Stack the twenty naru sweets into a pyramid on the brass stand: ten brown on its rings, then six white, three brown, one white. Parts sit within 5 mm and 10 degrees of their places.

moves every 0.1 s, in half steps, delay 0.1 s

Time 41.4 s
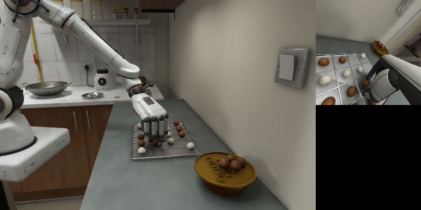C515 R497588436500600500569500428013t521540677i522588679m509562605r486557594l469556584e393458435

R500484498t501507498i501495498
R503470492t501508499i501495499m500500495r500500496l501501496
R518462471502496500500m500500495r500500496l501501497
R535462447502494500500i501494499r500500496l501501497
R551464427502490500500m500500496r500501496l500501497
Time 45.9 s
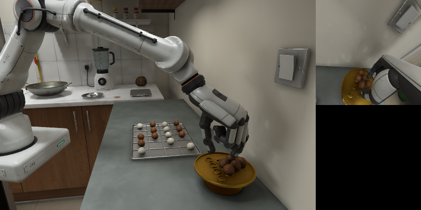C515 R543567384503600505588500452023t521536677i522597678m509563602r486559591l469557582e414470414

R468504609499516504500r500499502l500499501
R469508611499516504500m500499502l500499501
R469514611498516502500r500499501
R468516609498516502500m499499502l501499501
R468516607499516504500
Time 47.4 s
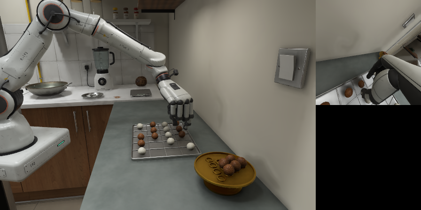C515 R524579455501600499563499422022t521536677i522597678m508561606r486557594l470555584e411470445

hold
R498498498
R498498498500500500500
R499508496
R505528491
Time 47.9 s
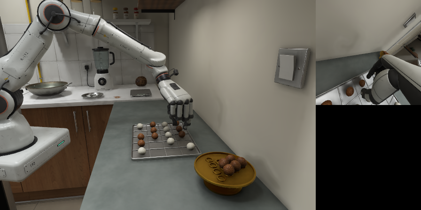C515 R524580455500600500563500422022t521536677i522597678m508561606r486557594l470555584e411470445

R507540489
R505534491
R501520494t500505500i500495500
R499512496
Rt500505500i500495500
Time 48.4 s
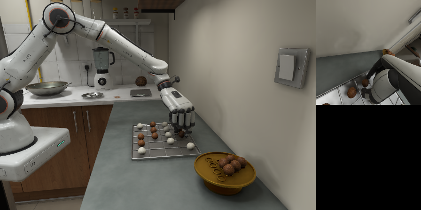C515 R525588454500600500563500422016t521540677i522594678m508561606r486557594l470555584e415473445

R498500498t500505500i501494500
Rt500504500i501494500m499500500
Rt500500499i500498500
Rt500503499i500496499m500500498r500500499
R498492498t501506498i500493497m501500495r500500496l501501496
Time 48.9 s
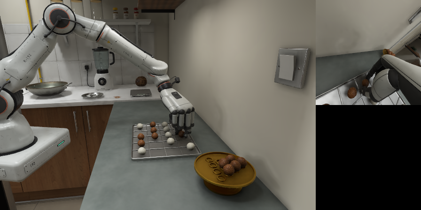C515 R525588454500600500563500422012t521542676i523590679m508561605r486557594l470555584e415473445

R497480496i500494498
R500466482500502500500t501508499m501500495r500500496l501501496
R506460455500506500500m500500495r500500496l500501497
R510462428500510498500i500494499m500500496r500500496l500501497
R512466410502514498500m500500496r500501496l500501497
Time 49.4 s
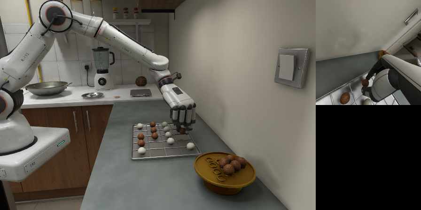C515 R527580445501600500560499420011t521543677i522590678m509562597r486557587l470557578e413471442

R511468404502516498500m500500496r499501496l500501497
R513470401500518498500
R513472399500520498500t500506498i501493498m500501497r499502498l500501498
R513474401499518496500
R512476397499518496500
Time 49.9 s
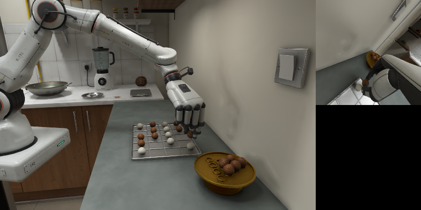C515 R531573419503600501546500411012t521543677i522589678m509563592r485559582l469559574e414470433

R514478397500518498500
R515480399500518498500
R515480401500520498500
R513482401497520496500
R513486399497518496500
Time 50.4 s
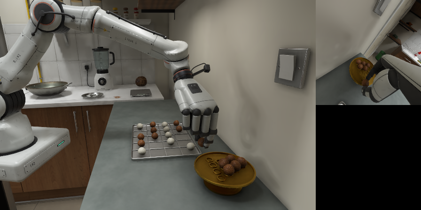C515 R535568391505600501529500404012t521543677i522589678m509563592r485559582l469559574e419474424

R510490412500514498500
R509496432500512498500
R506500455500510498500
R502502471
R500500486498502498500
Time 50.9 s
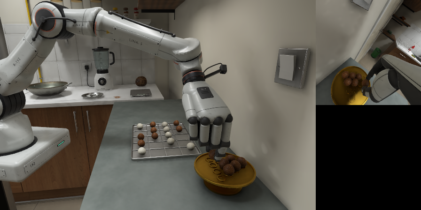C515 R538567375506600501519500402012t521543677i522589678m509563592r485559582l469559574e423478418

hold
R498498500
hold
R498498498
R500506498
R502522498
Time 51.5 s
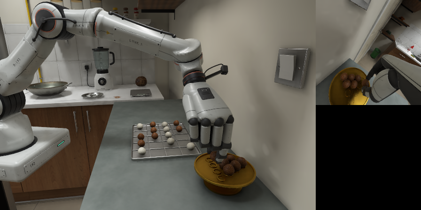C515 R538568374506600500519499402012t521543677i522589678m509563592r485559582l469559574e423478418

R504532497
R502530498
R502524500
R502514500
R502506500t500504499i500497499
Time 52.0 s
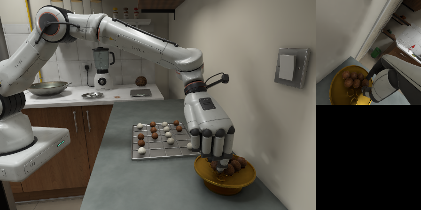C515 R539575374506600501519499402012t521543677i522589678m509563592r485559582l469559574e426481417

R498502500t500501500i500499500
R498502500t500499500i500501500
Rt500498500i500501500
Rt500498500i500502500
Rt500497500i500503500
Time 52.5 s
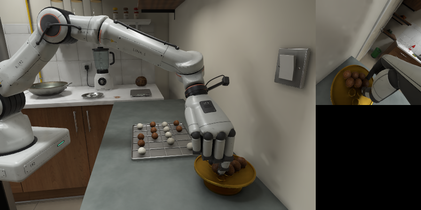C515 R540576374506600500519499402015t521541677i522590678m509563592r485559582l469559574e426481417

Ri499504500m500500501r500500501l500499501
Rt501500500i499501500m500499507r500499503l500499502
R498484500t501498500i500503500m500500506l501497505
R496470501m500500504r501496505l501497505
R480462519500498500500m499500503r501497505l500500503
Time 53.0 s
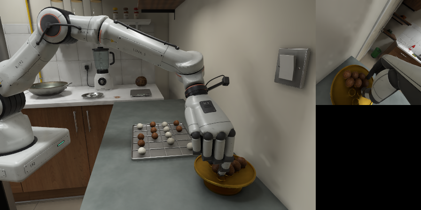C515 R540574374506600500519499402020t522538677i521596678m509562597r486558585l469556578e425480418

R459466540500492500500t500499500m499500503r500498504l501500502
R440476563498488502500m500500503r500500503l501499503
R429492572498484502500m500500503r500501502l501499504
R426504579500482502500m500500503r500501502
R424508579501482504500m500500503
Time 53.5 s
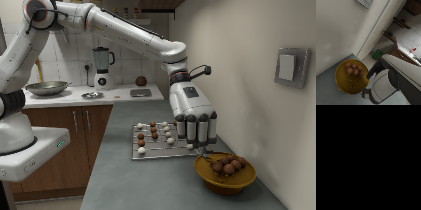C515 R527569388506600500529498404021t522537677i522597678m509562602r486556592l470555583e410467424

R424508579501482504500m500500503r499501502l500500501
R424510579501482504500
R424512579501482504500r500501501
R424514579501482506500
R424514577501482506500
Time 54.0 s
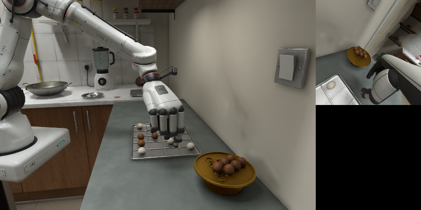C515 R506572409504600499545498411021t522537677i522597678m509561605r486557594l469555585e393458429

R424516577501482504500
R424518579503482504500
R426518577503482504500
R438516563501486504500
R454514549501490504500
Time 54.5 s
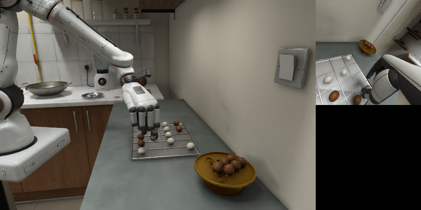C515 R486577430502600499559498419021t522537677i522597678m509561605r486557594l470555585e379454431

R472510530503492504500
R482506519
R491502507
R496500503
hold
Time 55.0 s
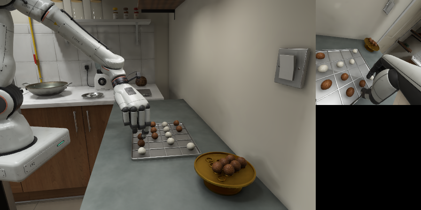C515 R481579436501600499563499422021t522537677i522597678m509561605r486557594l470555585e377453431

hold
hold
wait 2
R499500496
hold
hold
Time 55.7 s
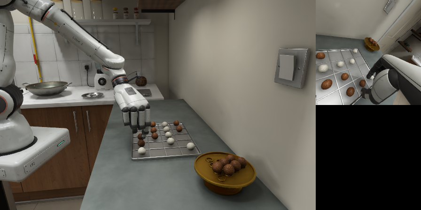C515 R481579436500600500562500422021t522537677i522597678m509561605r486557594l470555585e377453431

hold
R503518494
R506538487
R504542487
R501528492t500503500i500496500
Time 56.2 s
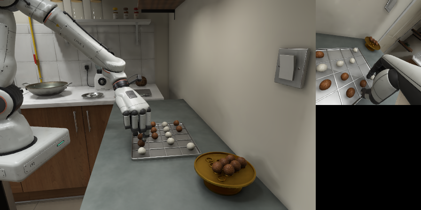C515 R482584435500600500563500422021t522537677i522597678m509561605r486557594l470555585e382454432

R499516494t500505500i500494500
R500510498t500505500i500494500
R500504498500500500500t500504500i500493500
Rt499504500i500493500
Rt500501500i500497499
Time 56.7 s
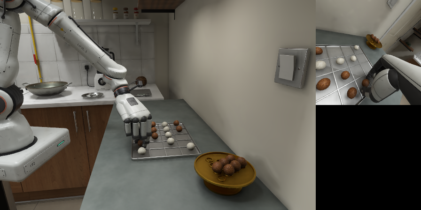C515 R482588434500600500563500422013t522542677i522590679m509562605r486557594l470555585e384455433

Rt501505499i501494498m500500498r500500498l501501498
R498496498t501507498i501494498m500500495r500500496l501501496
R499482496t501509498i501493498r500500496
R507468489500498500500m500500495r500500496l501501496
R526462466502496500500t500507498m500500496r500500496l501501497
